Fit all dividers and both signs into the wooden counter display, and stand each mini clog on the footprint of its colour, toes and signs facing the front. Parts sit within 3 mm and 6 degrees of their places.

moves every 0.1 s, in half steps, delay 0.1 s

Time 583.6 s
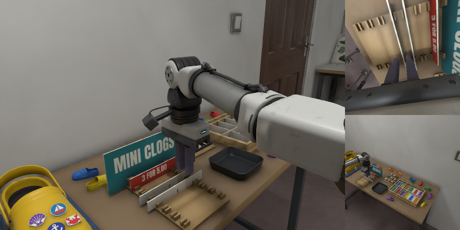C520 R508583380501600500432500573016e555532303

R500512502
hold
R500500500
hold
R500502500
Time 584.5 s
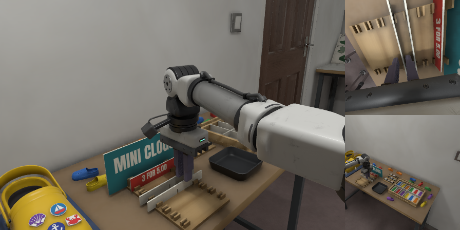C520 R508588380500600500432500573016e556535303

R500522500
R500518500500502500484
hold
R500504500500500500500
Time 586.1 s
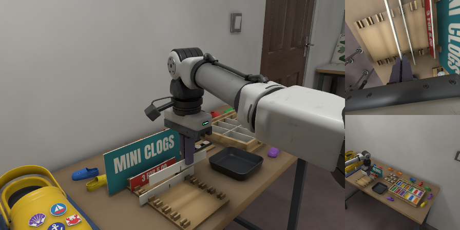C520 R513577386500600500440500580002e554529306

R570498586500544500500e494494548
R572500588500546502500e495498554
R574502590500544502500e497502560
R573500592500544500500e499498566
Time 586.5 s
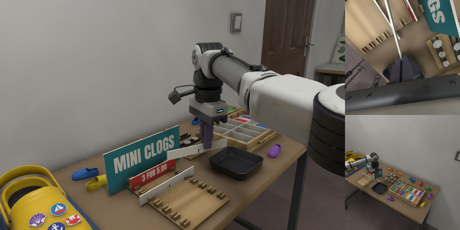C520 R528577404499600500468500595002e553529317

R574500590500544500500e500496570
R574500590500544500500e504496574
R574500590500544500500e508496577
R573500592500546502500e512492581
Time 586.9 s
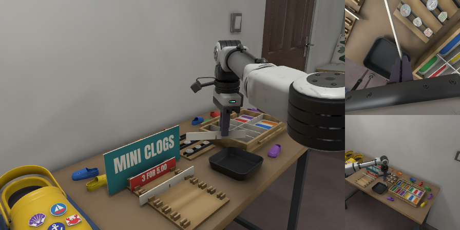C520 R543577423499600500500500600002e554528333

R574500590502546502500e516494583
R574500590502544502500e520492583
R572500590502544500500e526494587
R574500590500544500500e532492588
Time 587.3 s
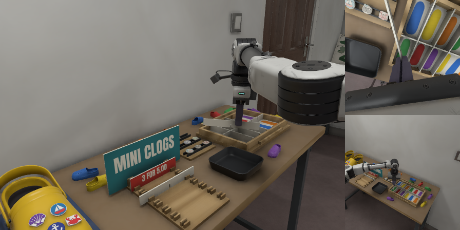C520 R559577442498600501533500595002e558526351

R574498590502544500500e536490584
R574500590502544502500
R568500586502542502500
R562502577502538502500
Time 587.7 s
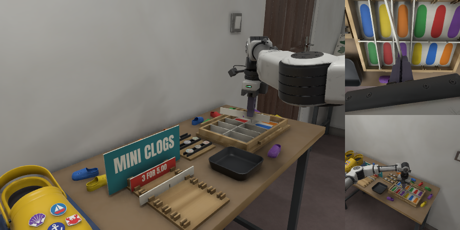C520 R574577461498600502561500580002e567525369

R549508559502530500500
R534514540502520500500
R515520521500510500500e515504517
R506522506e506502506
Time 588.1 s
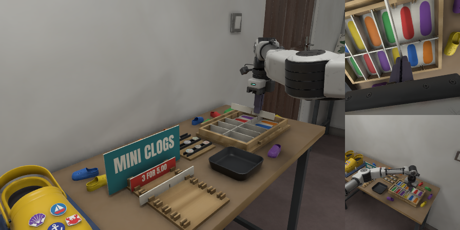C520 R582579470498600502573500569002e573525378

R500514500
hold
hold
R498508500
R498518500502500502500
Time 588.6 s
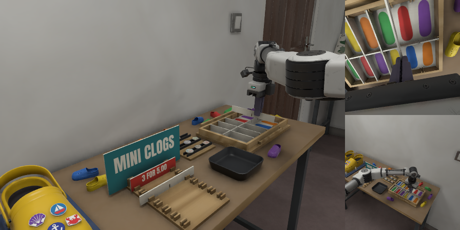C520 R582581470498600502573500569002e573526378

R498520500
R500516500
R500510498
R502506498
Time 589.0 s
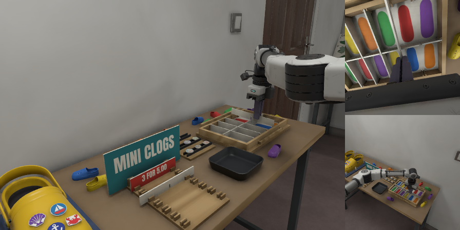C520 R582585470497600503573500569002e573528377

R500506498498500498500
R500508500494500496500
R500512500494500496500
R500516500
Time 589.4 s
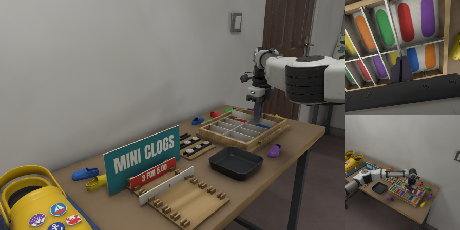C520 R582586470499600501573500569002e574529379

R500516500
R500516500
R500512500
R500508500500500498500
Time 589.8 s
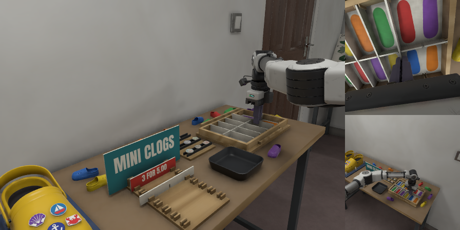C520 R582590470500600500573500569002e575530379

hold
R500504500
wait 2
R500504500500500502514
hold
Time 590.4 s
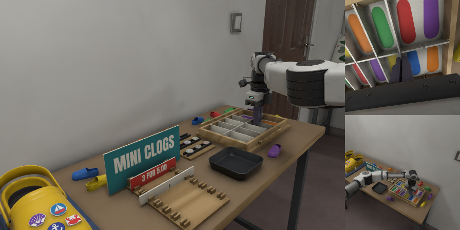C520 R582590470501600500573499569002e575530379

hold
hold
hold
hold
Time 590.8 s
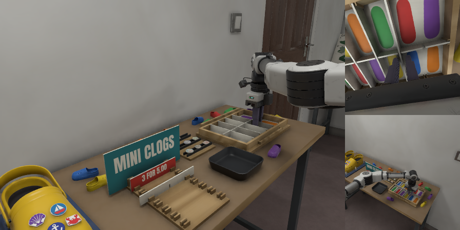C520 R582591470500600500573500569016e575531379

R500492500
R500482500
R500466500
R498454498500498500500
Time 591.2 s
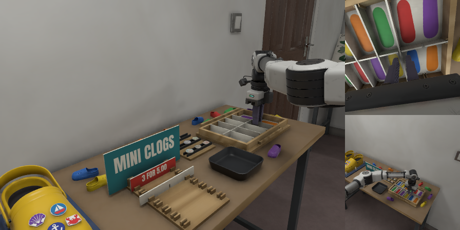C520 R582587470500600500573500569016e574529379

R487454485500492500500e485476485
R468468466500482500500e472482469
R447482445500470500500e459492448
R436494429500462498500e452502429
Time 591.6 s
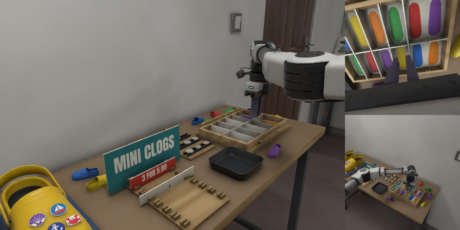C520 R576580463500600500564500577016e569526372

R428500420500458498500e452510421
R426502420500458500500e458510422
R424502420500458500500e464510424
R424502418498458500500e468502420
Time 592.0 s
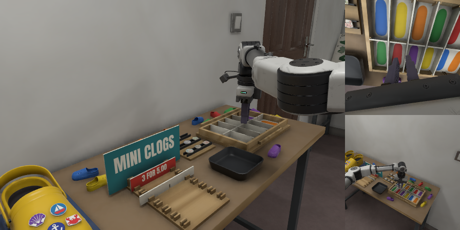C520 R560580447500600500537500593016e560528355

R426502418498458500500
R426502418500458500500
R426500420500458500500
R426502420500458500500e486504429
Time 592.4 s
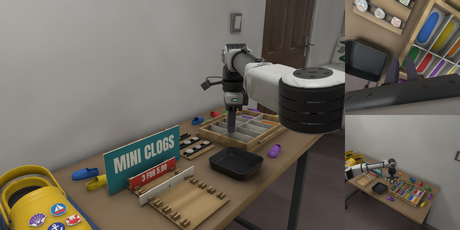C520 R544580430500600500507500600016e555529339

R426502420498456500500e489500433
R424500418498456500500e491498437
R426500418500458500500e495504436
R426500418500458500500e497502442
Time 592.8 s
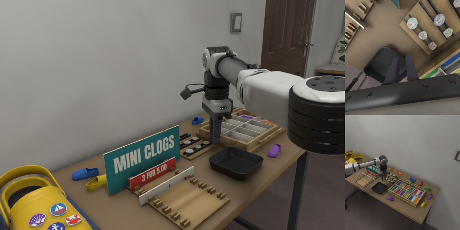C520 R529580413500600500476500597016e553530325

R426502420500458500500e499498448
R426502420500458500500
R428500422500458500500
R432502424500460500500
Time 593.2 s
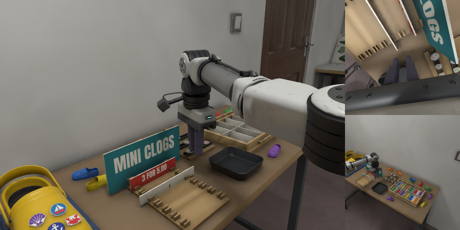C520 R513581396500600500447500585016e553530315

R443506437500468500500e501498472
R458512454500476500500
R473514471500484500500
R489518487
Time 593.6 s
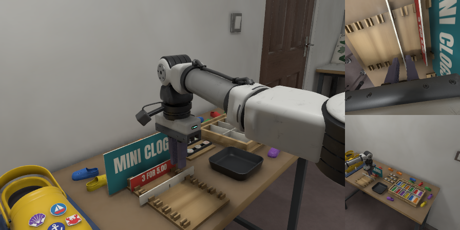C520 R504583386501600500432500574016e554531310

R496516498
hold
hold
hold
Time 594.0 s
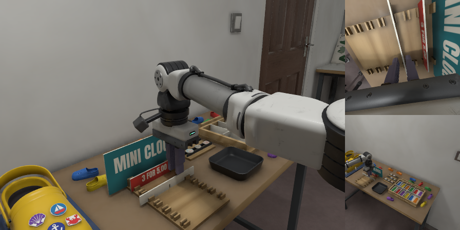C520 R503585385501600500432500573016e554532310

R500510500
R500520500498500500500
R500528500
R500526500
R500524500
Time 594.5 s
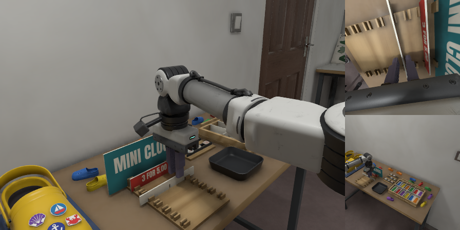C520 R503589385501600499432501573016e554534311

R500518500
R500510500
hold
hold
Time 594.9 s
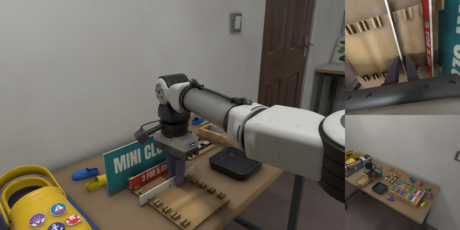C520 R503592385501600499432501573016e555535311

R500500500500500502484
hold
R500500500500500500500
hold
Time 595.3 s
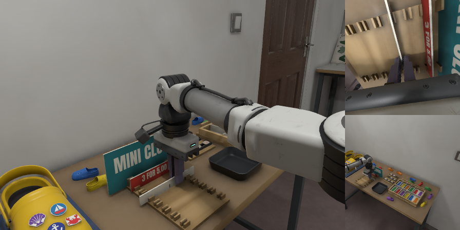C520 R503592385500600499432500573002e555535310

hold
hold
R500494500
R500482500
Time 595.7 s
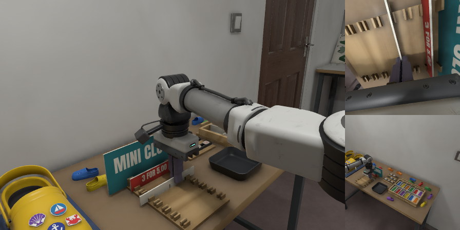C520 R503592385500600499432501573002e555535310

R500462500e496478498
R500446500e494466498
R504438506500502500500
R513440515500508500500
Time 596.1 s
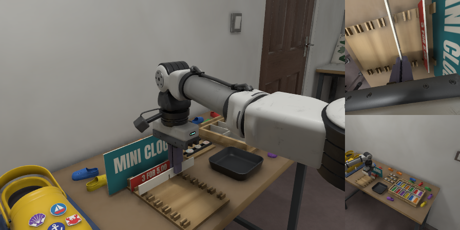C520 R503582386500600500432500573002e554530310

R530448532500516500500
R549456553500526500500
R564460571500532500500e496480534
R570462576498536500500e496474544
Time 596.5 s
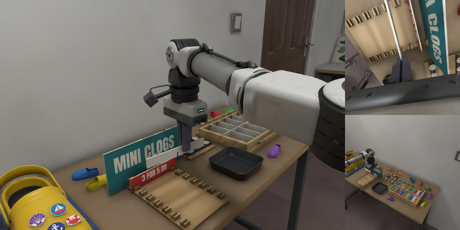C520 R513572396500600500446500584002e553526315

R572464578498538500500e497476550
R572464578500538500500e499482552
R570466576500536500500e501480552
R566470571500534500500
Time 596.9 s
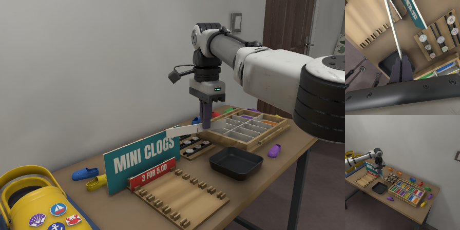C520 R528564412499600499470501595002e552521326

R565480569500532500500
R565496569502532500500
R566512571500534500500
R570520576500538500500e513502563
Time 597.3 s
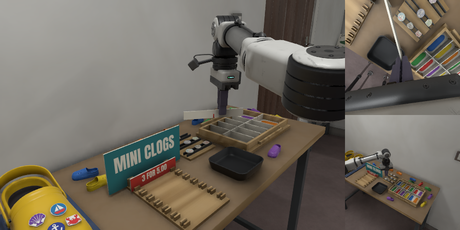C520 R542563426499600499494500600002e554520338

R574522580500538502500e517500565
R574520580502538502500e520504571
R574522580502538500500e524508573
R574522580502538500500e528502576
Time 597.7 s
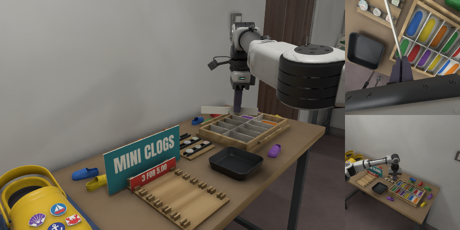C520 R557567443498600500522500598002e558521352

R576522580500538502500
R574518580502538502500
R574522580502540500500
R574522580502538500500
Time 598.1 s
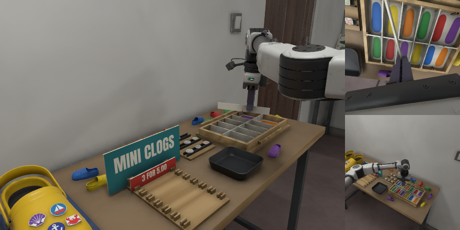C520 R573572460498600501549500587002e566522369

R574522578500536500500e554502573
R568522574502534502500e555498569
R557520561502530502500e549498557
R540524544502522500500
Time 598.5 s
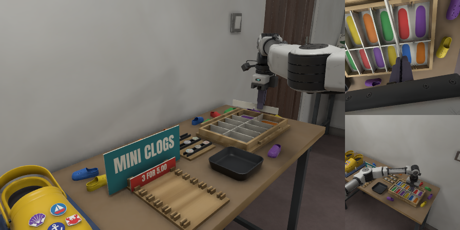C520 R587576475497600502569500573002e577523383

R523524525502512500500
R509524510
R504518502500502500500
hold
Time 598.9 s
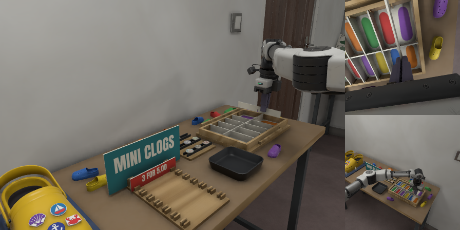C520 R590581478498600503573500569002e581525386

hold
hold
R498508500
R498516500
R498520498
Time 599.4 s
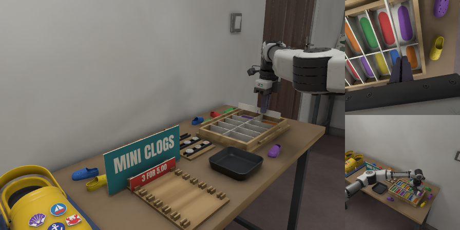C520 R590582478498600502573500569002e581526386

R500518498
hold
R502506498
R500506498498500498500
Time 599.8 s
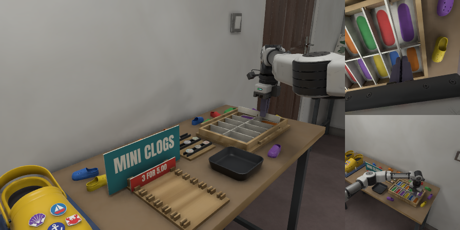C520 R590585478498600502573500569002e580527386

R500508500496500496500
R500512500496500496500
R500516500496500498500
R500516500
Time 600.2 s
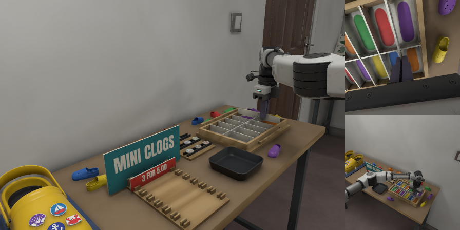C520 R590587478500600501573499569002e582528387

R500516500
R500514500
R500510500
hold
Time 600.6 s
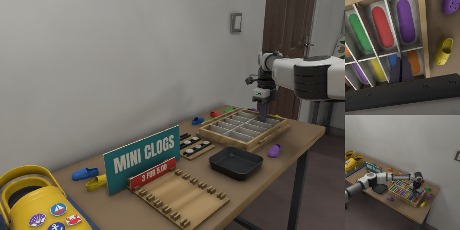C520 R590590478500600500573500569002e582530387

hold
hold
R500500500500500500515
R500500500500500500514
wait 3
